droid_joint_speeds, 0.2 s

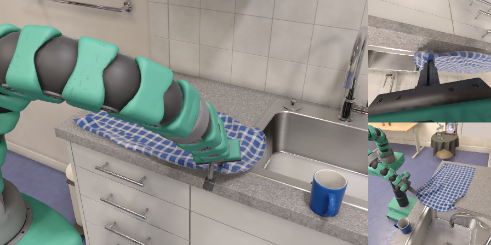R joints 33 12 32 29 -24 4 -85, 519 -294 94, 67 14 -73, -39 90 -18, 2. Torso joints 436. Camera -257 -625 713, 74 43 -51, 49 -87 -1

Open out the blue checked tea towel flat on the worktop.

[0.15, 0.11, 0.24, -0.03, 0.35, 0.04, -1.21, 0.98, -0.013]
